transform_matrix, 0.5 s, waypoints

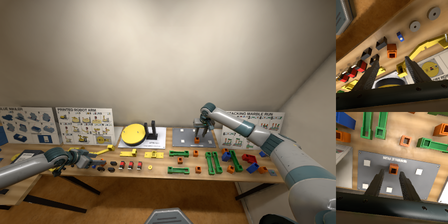R 611 -271 107, 1 0 -100, 7 100 0, 45. L 486 427 81, 36 -23 -91, 54 84 0, 77. Base. Camera 138 -3 812, 72 -5 -69, -6 -100 0
right matrix: -0.998 0.066 0.008 0.611 0.066 0.998 0.000 -0.271 -0.008 0.000 -1.000 0.107; gripper: 0.045
left matrix: -0.761 0.543 0.356 0.486 0.493 0.840 -0.227 0.427 -0.422 0.003 -0.906 0.081; gripper: 0.077
base: 0.000 0.000 0.000

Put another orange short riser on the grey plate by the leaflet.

right matrix: -0.841 -0.540 0.002 0.492 -0.540 0.841 0.001 -0.409 -0.002 -0.001 -1.000 0.200; gripper: 0.078
left matrix: -0.761 0.542 0.356 0.486 0.493 0.840 -0.227 0.426 -0.422 0.003 -0.907 0.081
